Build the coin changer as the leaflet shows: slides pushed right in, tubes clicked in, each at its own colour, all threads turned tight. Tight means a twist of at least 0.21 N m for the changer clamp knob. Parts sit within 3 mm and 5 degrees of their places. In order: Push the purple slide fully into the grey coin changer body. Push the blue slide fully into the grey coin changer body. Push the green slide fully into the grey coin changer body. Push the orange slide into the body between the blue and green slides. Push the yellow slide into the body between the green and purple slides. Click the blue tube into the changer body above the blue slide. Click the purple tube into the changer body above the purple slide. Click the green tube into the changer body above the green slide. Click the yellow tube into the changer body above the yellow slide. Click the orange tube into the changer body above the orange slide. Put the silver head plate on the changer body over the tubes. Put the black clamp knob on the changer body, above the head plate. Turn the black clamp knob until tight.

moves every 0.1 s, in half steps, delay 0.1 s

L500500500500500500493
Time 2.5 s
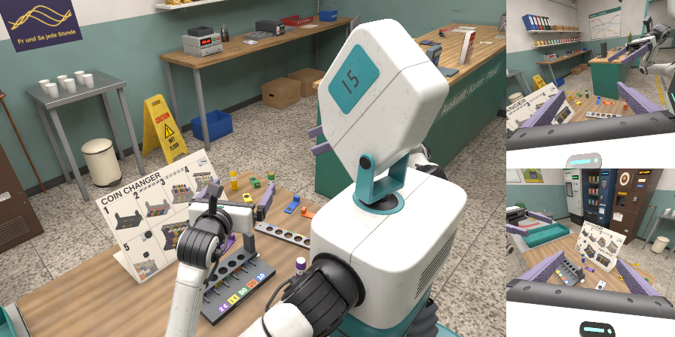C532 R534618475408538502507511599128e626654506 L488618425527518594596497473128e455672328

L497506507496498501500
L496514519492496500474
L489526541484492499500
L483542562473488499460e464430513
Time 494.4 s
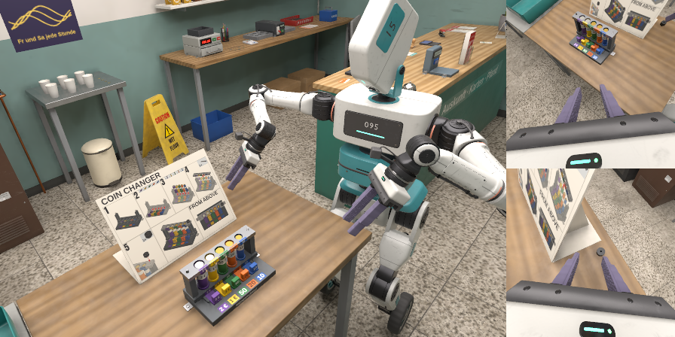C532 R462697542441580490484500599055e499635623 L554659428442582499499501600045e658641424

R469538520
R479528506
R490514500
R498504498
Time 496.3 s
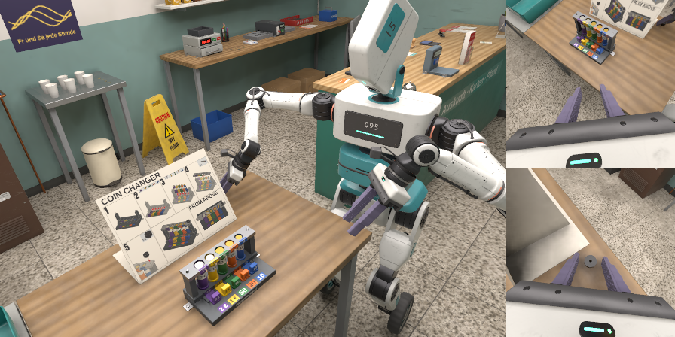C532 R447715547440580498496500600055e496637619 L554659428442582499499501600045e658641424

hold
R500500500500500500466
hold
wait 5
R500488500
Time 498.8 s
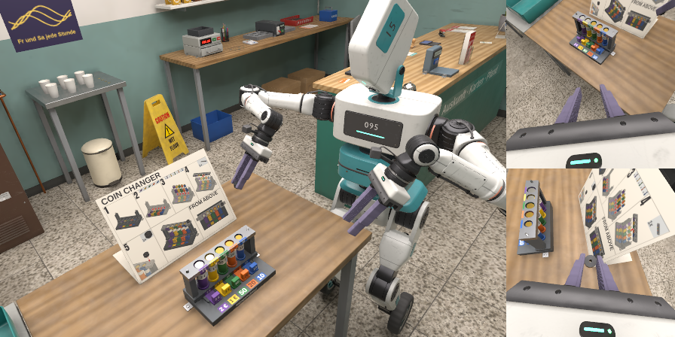C532 R475676506449580469449501586027e488627599 L554659428442582498499501600045e658641424

R526488399498466502500e491486432
R525490397500466502500
R521490396500468502500
R517492397500470500500
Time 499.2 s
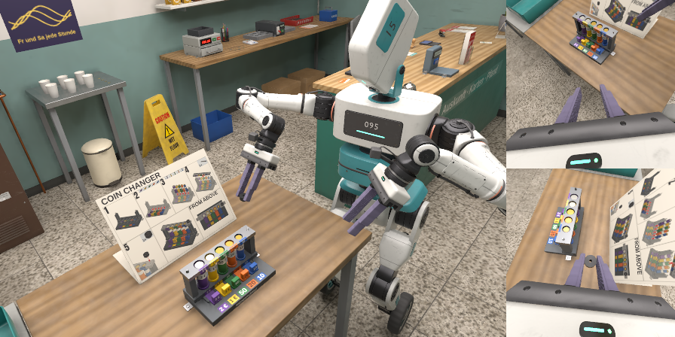C532 R481673483458580457428500570027e486624583 L554659428442582498499501600045e658640424

R509498400500472500500
R502510416500478500500
R498522437500486498500
R498526468
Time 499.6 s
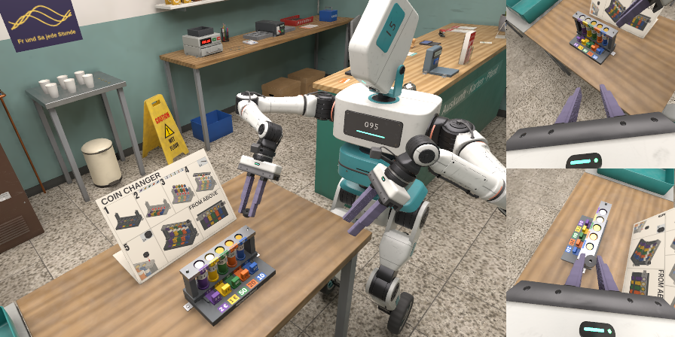C532 R484674462467580450416499554027e486624568 L554659428442582498499501600045e658640424

R498524490498498500500e500506498
R498514500
hold
hold
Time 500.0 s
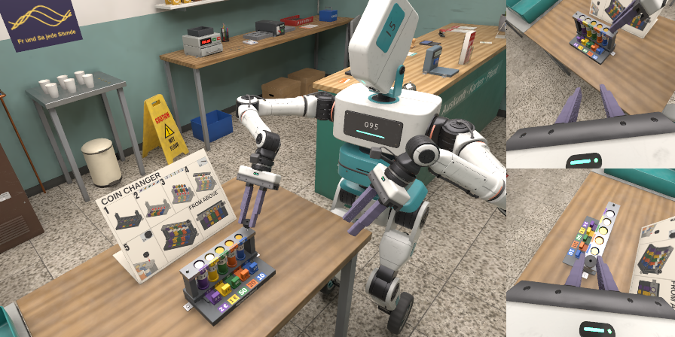C532 R483678457469580448414500551027e487625565 L554659428442582499499501600045e658640424

hold
R500502500
R500506500
R500510498
R500510500
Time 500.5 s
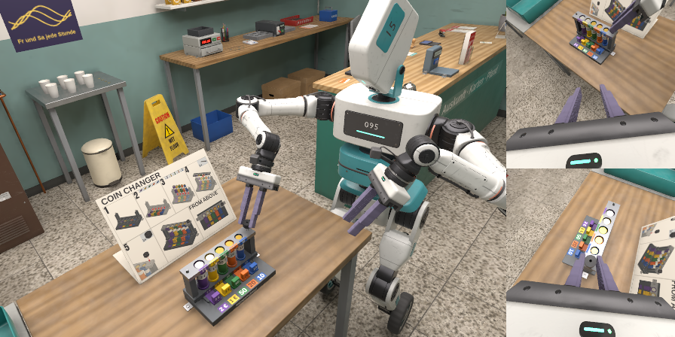C532 R483679457469580449414500551027e486626565 L554659428442582499499501600045e658640424

R500510500
R500512500
R500512500
R500500500
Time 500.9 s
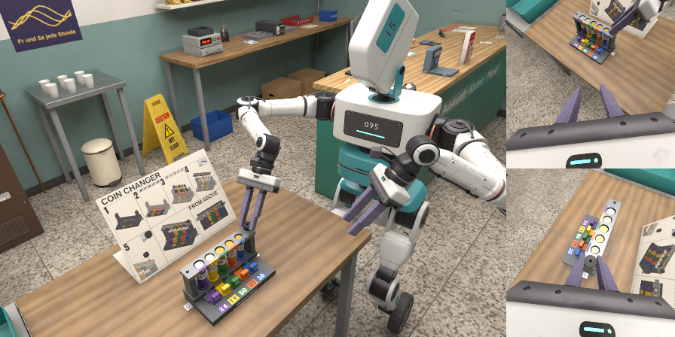C532 R483681457469580448414500551027e486627565 L554659428442582499499501600045e658640424

hold
hold
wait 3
R500500500502500500510
R500500500502500500509
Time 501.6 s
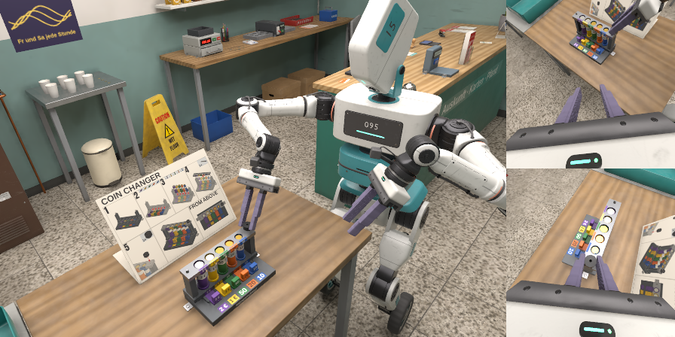C532 R483681457469580449414500551027e486627565 L554659428442582499499501600045e658640424

hold
hold
hold
hold
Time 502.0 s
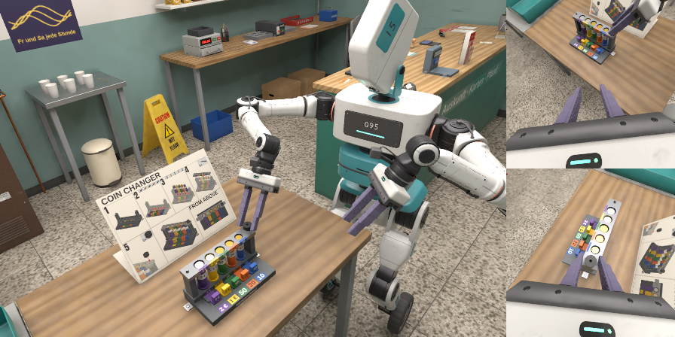C532 R484681457470581449414500551036e486626565 L554659428442582499499501600045e658640424

hold
R498490500
R500478500500500500503
R500462500504496497500
R502450500509490494510
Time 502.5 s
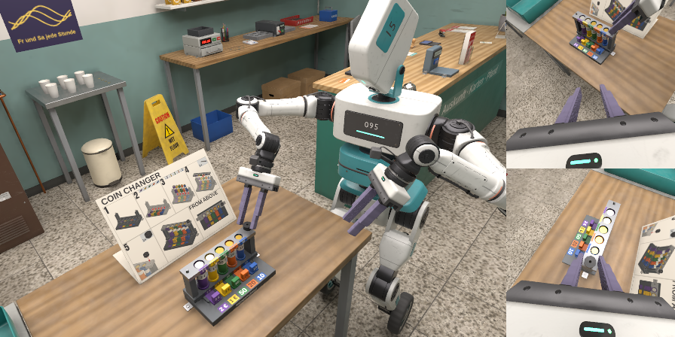C532 R483679457470581449414500551036e487626565 L554659428442582499499501600045e658640424

R502458500519480492500
R504478499526470489513
R506488501530466486500
R505490505530466488503
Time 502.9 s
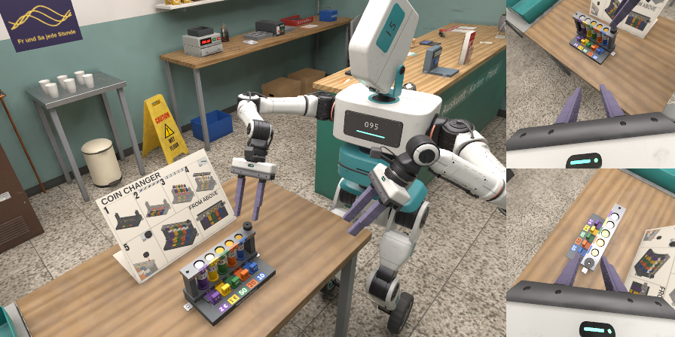C532 R484671457482588457408499538049e488621560 L554659428442582498499501600045e658640424

R505490505531466492500
R503490506531466494500
R501488504534466496500
R496488503535468499500
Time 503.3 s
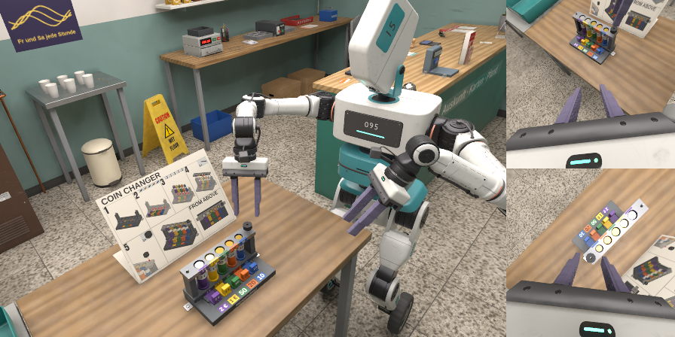C532 R485668458498597477401500513052e493618547 L554659428442582498499501600045e658640424

R496500501529474501500
R496514501523480502503
R496524501513490502500
R498524500
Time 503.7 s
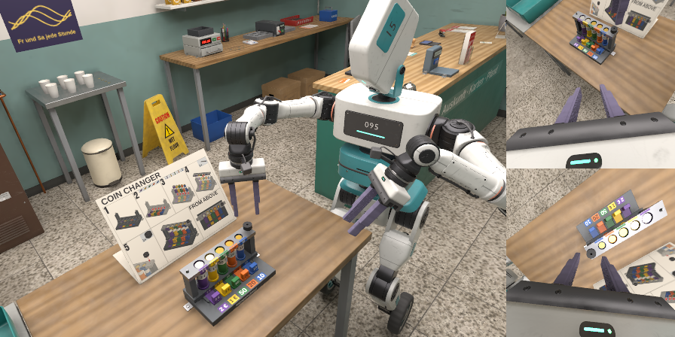C532 R485668459501600499400501492052e505616530 L554659428442582498499501600045e658640424

R496516501500500502500
hold
hold
hold
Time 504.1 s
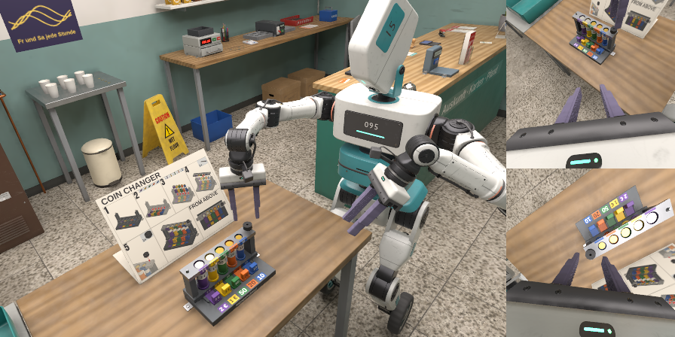C532 R484672459500600501400500491055e505617529 L554659428442582499499501600045e658640424

R500500500
hold
hold
R500512500500500500495
R498526500500498500488
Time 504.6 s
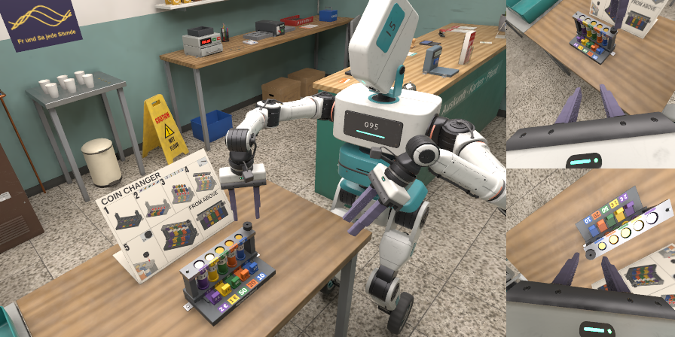C532 R484672459500600501400500491055e505617529 L554659428442582499499501600045e658640424

R498536500
R500540502500500500484
R500538502498500500500
R500528500
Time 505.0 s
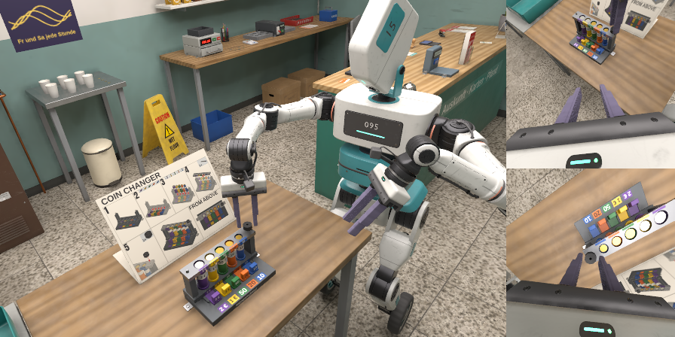C532 R484680459500600501401500490039e503621530 L554659428442582499499501600045e658640424

R500516500
hold
hold
hold
R500500500500500500484
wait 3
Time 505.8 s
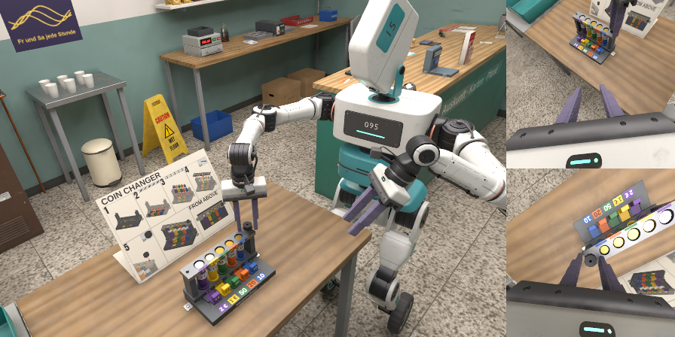C532 R484683459500600500401500490039e502623532 L554659428442582499499501600045e658640424

hold
hold
R498500500500516500500
R498500500500546500500
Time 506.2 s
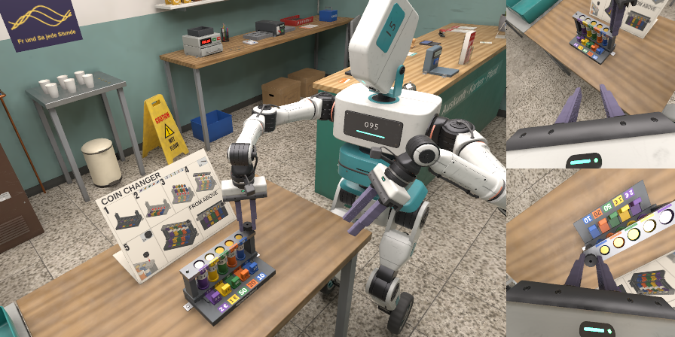C532 R484683459500600500401500490027e502623532 L554659428442582499499501600045e658640424

R498500500500572500500
R498500500500588500500
R498500500500596500500
R498498500500598500500
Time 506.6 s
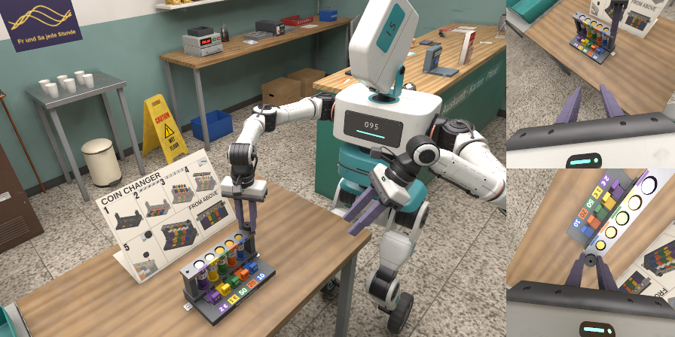C532 R484683459500600500407500538027e502623532 L554659428442582499499501600045e658640424

R498498500500598500500
R498498500500598500500
R498498500500600500500
R498498500500600500500
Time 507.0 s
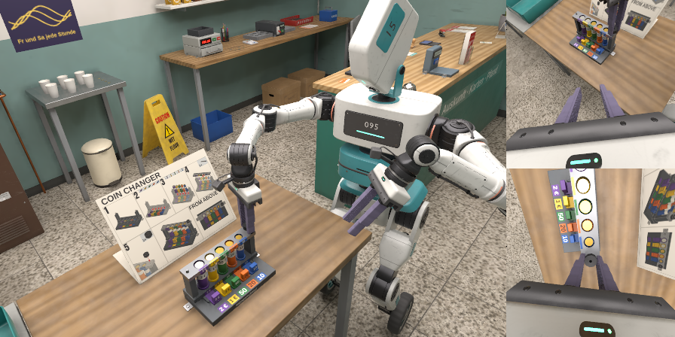C532 R485683459500600500458500591027e502622531 L554659428442582499499501600045e658640424

R498498500500598502500
R498498500500598502500
R498498500500598500500
R498498500500598500500
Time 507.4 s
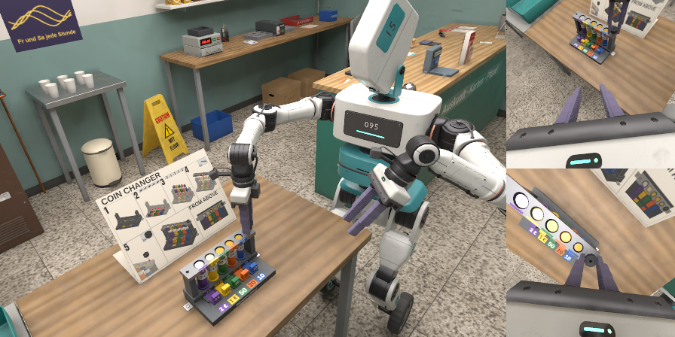C532 R485683459500600500532500595027e502622532 L554659428442582499499501600045e658640424

R498498500500598500500e502490500
R498498502500598500500
R498498502500588500500
R498498502502568500500
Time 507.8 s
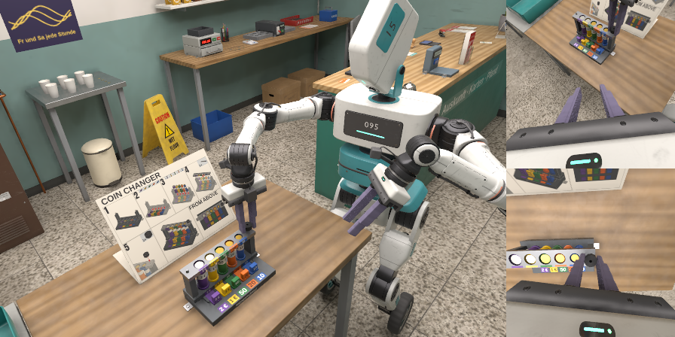C532 R484683459500600500588500548027e502621532 L554659428442582499499501600045e658640424

R498498502502542500500
R498498502500518500500
hold
hold
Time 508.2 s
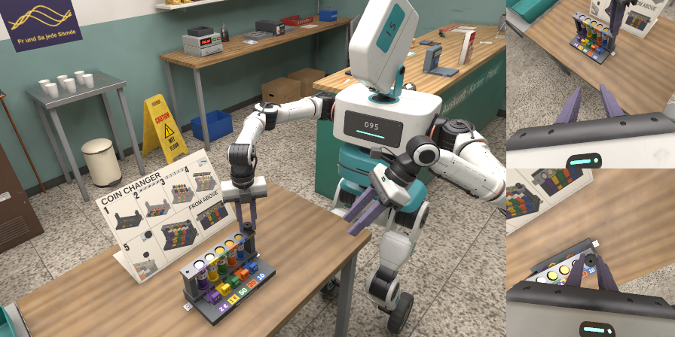C532 R484683459500600500599500515027e502621532 L554659428442582499499501600045e658640424

R498498502500500500510
R498498502500500500509
hold
hold
hold
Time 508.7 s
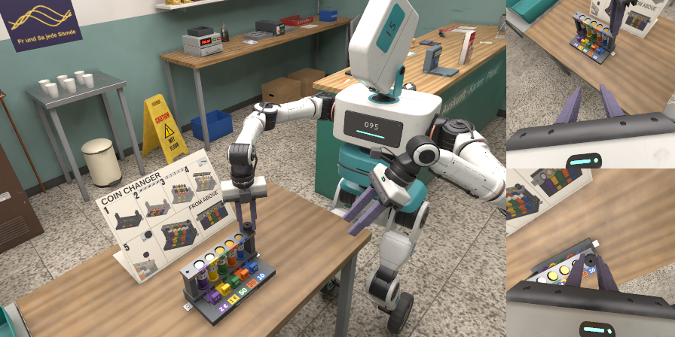C532 R484683459500600500599500514036e502620532 L554659428442582499499501600045e658640424

hold
R502500500500494500500
R502500500500466500500
R500500500500434500500
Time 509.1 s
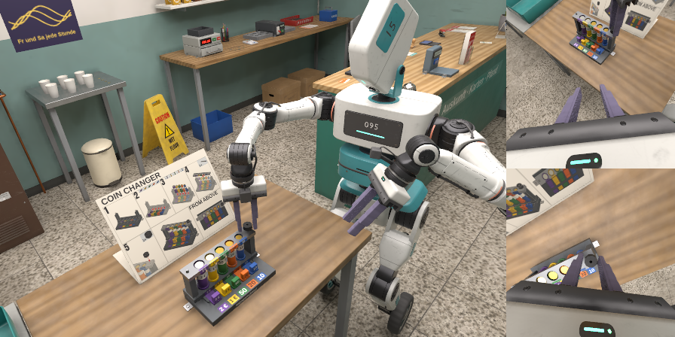C532 R484683459500600500598500520036e502620532 L554659428442582499499501600045e658640424

R500502500500414500500
R500502500500402500500
R500500500500398500500
R500500500500396500500
